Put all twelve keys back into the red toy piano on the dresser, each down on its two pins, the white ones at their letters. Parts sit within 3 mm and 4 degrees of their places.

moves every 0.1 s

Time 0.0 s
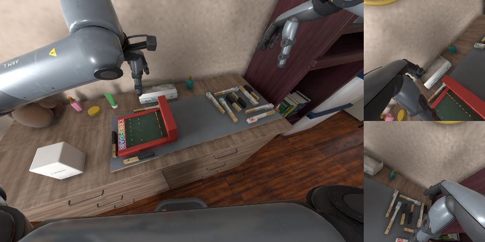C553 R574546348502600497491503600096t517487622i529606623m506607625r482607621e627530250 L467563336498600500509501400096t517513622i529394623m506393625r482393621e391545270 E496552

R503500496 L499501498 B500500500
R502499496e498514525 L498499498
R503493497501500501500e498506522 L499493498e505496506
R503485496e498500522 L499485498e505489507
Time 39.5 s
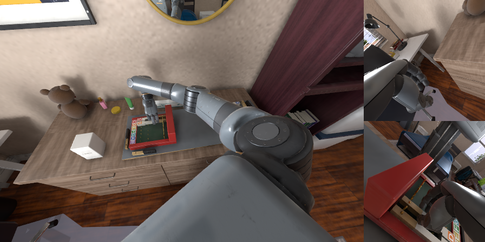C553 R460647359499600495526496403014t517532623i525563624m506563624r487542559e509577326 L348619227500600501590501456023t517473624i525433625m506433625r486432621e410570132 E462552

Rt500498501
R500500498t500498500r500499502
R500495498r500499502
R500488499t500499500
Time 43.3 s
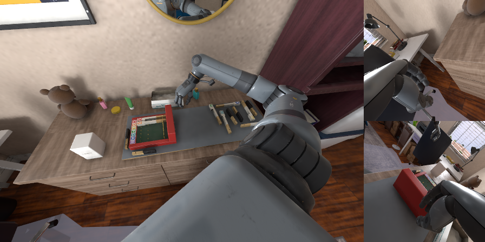C553 R505623369497600500411497454018t517529623i525564625m506564624r487540566e582569315 L348619227500600501590501456023t517473624i525433625m506433625r486432621e410570132 E462552

R529500506500525500500
R528501506500525499500
R528502506499525499500
R529501505499525499500
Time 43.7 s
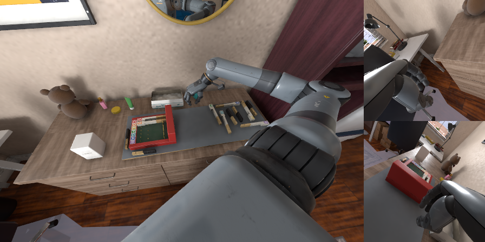C553 R516623371497600501401497486018t517529623i525564625m506564624r487540566e593559306 L348619227500600501590501456023t517473624i525433625m506433625r486432621e410570132 E462552

R530501505500526499500
R531502505500526499500
R531502504500526500500
R530502504500526499500
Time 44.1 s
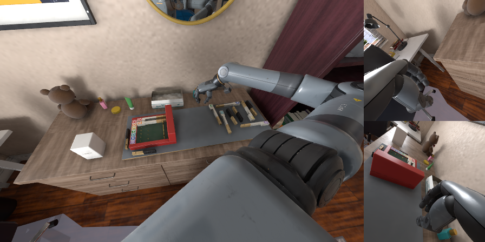C553 R531623375497600502405497530018t517529623i525564625m506564624r487540566e601554295 L348619227500600501590501456023t517473624i525433625m506433625r486432621e410570132 E462552

R530502505499525499500
R529501505499525499500e509503482
R528501504500525499500e507507484
R529501504500526499500e506519483
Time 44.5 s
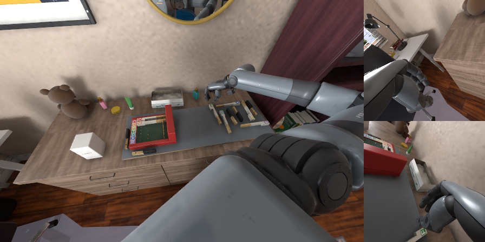C553 R545623378499600502422498563018t517529623i525564625m506564624r487540566e606553286 L348619227500600501590501456023t517473624i525433625m506433625r486432621e410570132 E462552

R529501505499526500500e504527484
R528502505499526500500e502522488
R528503505500525499500
R527502505500525499500
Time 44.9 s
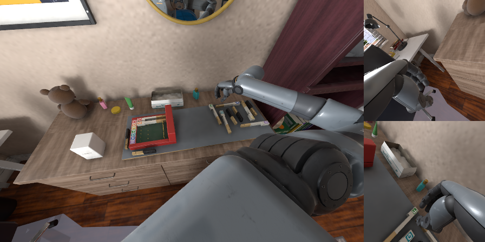C553 R559623381499600502453498588018t517529623i525564625m506564624r487540566e608561277 L348619227500600501590501456023t517473624i525433625m506433625r486432621e410570132 E462552

R527501505499525500500
R528501505499525500500
R528502505499525499500
R528502505500526499500
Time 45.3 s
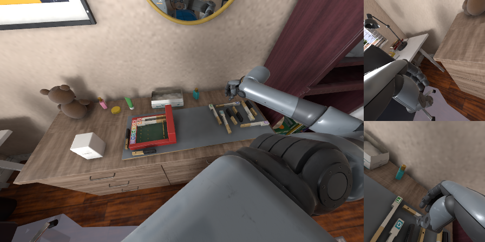C553 R572623384500600501490499599018t517529623i525564625m506564624r487540566e609566274 L348619227500600501590501456023t517473624i525433625m506433625r486432621e410570132 E462552

R528501506500526500500e497505508
R528501506499525500500
R528501506499525500500
R528501505500525500500
